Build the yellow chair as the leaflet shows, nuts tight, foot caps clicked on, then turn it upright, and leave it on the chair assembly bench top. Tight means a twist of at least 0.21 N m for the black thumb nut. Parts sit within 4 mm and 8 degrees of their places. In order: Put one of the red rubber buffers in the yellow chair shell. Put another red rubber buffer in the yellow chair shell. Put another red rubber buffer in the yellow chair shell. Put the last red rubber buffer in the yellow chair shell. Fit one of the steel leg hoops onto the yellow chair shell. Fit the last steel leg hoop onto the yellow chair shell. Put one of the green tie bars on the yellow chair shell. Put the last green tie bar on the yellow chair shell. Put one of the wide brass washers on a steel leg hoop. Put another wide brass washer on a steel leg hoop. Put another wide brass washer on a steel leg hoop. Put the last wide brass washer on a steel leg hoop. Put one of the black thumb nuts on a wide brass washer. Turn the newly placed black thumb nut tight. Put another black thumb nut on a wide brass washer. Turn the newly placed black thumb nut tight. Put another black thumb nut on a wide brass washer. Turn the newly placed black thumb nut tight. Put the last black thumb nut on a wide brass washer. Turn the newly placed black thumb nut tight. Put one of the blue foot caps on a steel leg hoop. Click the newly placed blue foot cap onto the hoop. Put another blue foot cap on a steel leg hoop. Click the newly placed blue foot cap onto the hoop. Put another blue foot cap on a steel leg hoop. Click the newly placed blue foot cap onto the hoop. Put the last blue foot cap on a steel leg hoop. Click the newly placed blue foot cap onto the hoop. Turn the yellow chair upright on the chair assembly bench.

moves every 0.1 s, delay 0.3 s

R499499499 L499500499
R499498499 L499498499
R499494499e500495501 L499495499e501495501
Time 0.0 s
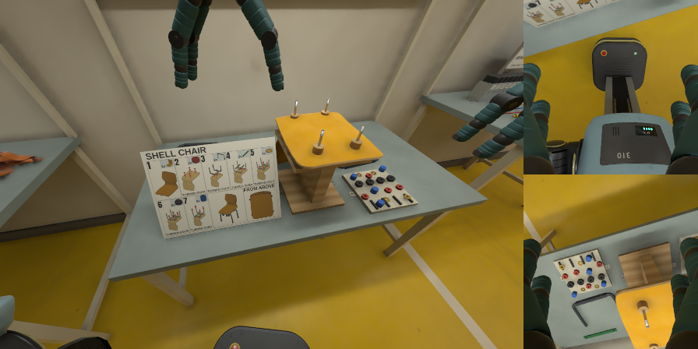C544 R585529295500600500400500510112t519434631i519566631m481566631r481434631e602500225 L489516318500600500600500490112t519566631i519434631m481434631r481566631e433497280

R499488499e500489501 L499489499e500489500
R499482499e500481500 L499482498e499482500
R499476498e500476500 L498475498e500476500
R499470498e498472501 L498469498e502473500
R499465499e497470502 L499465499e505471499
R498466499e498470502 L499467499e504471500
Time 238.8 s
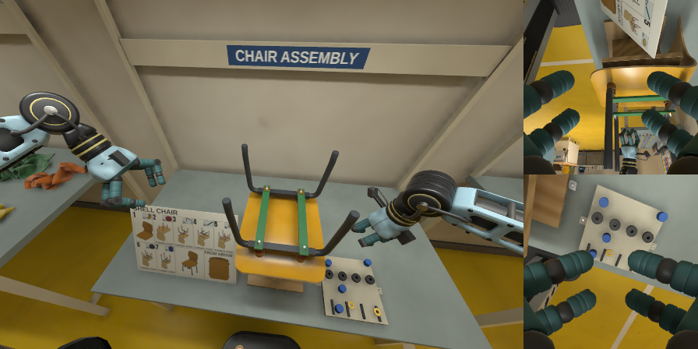C544 R576616307498599510597500523023t519480609i519520609m481520609r481480609e625553240 L430582319544589489525500597053t519535617i519465618m481465618r481535618e374551258

R532558466501513500500
R532559466501513500500
R531559467501513500500
R529561469501512499500
R526562473501511499500
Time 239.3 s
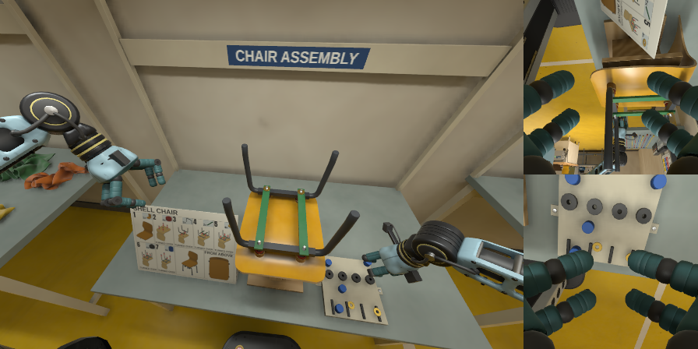C544 R589642293499599511600500503023t519480609i519520609m481520609r481480609e626556227 L430582319544589489525500597053t519535617i519465618m481465618r481535618e374551258

R519564479501510499500
R513563486501509500500
R506555491501507500500
R502544495501505500500e494519529
R500527498
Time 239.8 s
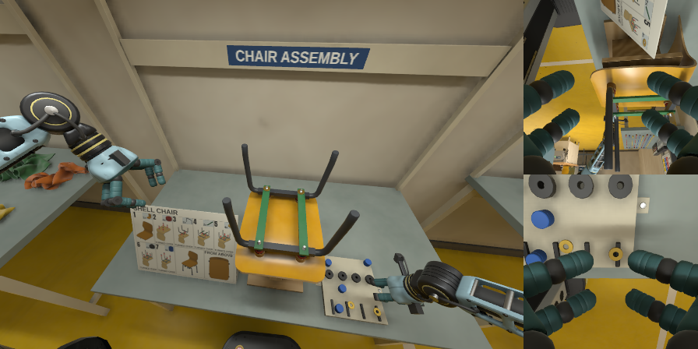C543 R600664282501599511599500488023t519480609i519520609m481520609r481480609e626558228 L430582319544589489525500597053t519535617i519465618m481465618r481535618e374551258

hold
hold
hold
hold
hold
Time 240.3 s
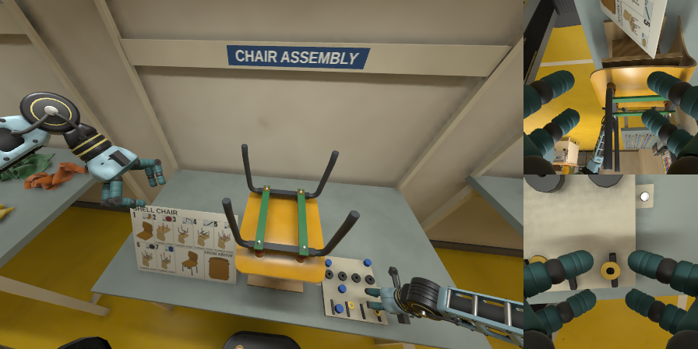C544 R602683279502599512598500480023t519480609i519520609m481520609r481480609e624565237 L430582319544589489525500597053t519535617i519465618m481465618r481535618e374551258

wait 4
R499508500
R499516500
R499521500
R500522499
R500520499
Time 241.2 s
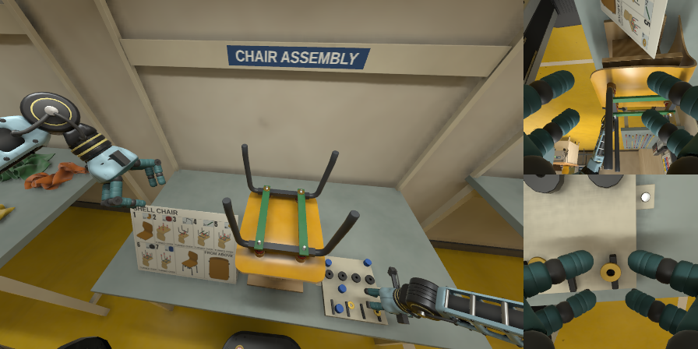C544 R602685280502599512598500480023t519480609i519520609m481520609r481480609e624565238 L430582319544589489525500597053t519535617i519465618m481465618r481535618e374551258

R500518499
R499513499
R500507499
hold
Rt500505500i500495500m500495500r500505500
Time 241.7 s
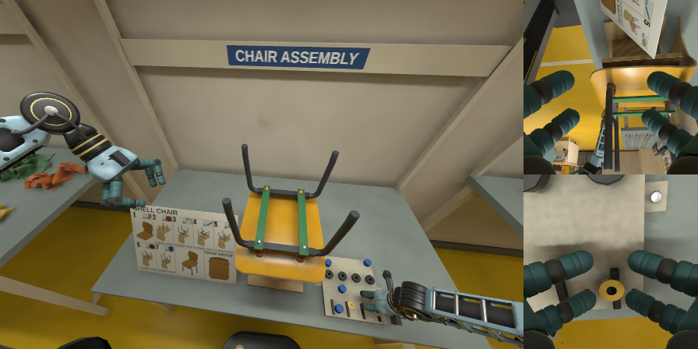C544 R602693280502599512598500480023t519480609i519520609m481520609r481480609e622571243 L430582319544589489525500597053t519535617i519465618m481465618r481535618e374551258

hold
Rt500505500i500495500m500495500r500505500
Rt500505500i500495500m500499500
Rt500505500i500495500r500499500
Rt500505500i500495500m500501500r500499500
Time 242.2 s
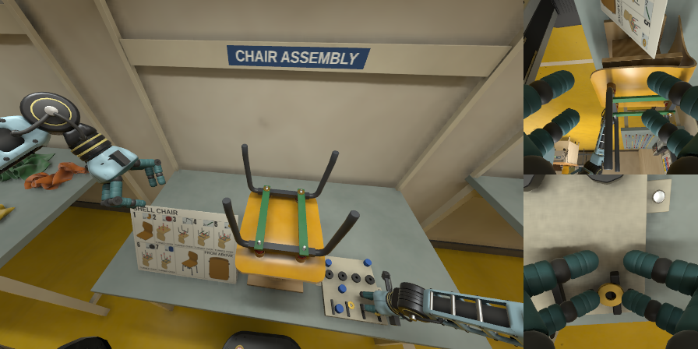C544 R602694280502599512598500480015t519485609i519516609m481516609r481484609e621572244 L430582319544589489525500597053t519535617i519465618m481465618r481535618e374551258

Rt500505500i500495500
Rt500505500i500495500
Rt500504500i500495500
Rt500501499i500499499m500498499r500502499
Rt500502498i500498498m500495498r500504498
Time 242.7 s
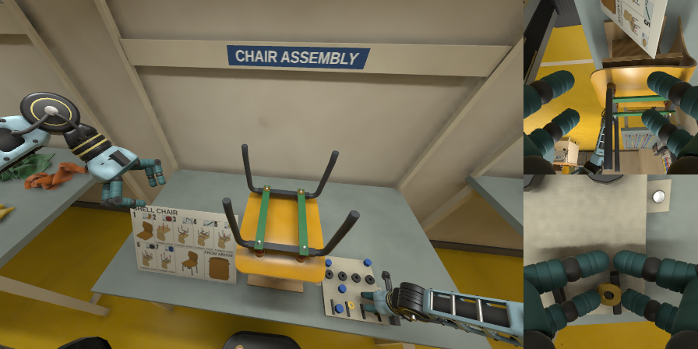C544 R602694280502599512598500480002t519491609i519510609m481516609r481484609e621572244 L430583319544589489525500597053t519535617i519465618m481465618r481535618e374551258

Rr500504498
hold
hold
hold
hold
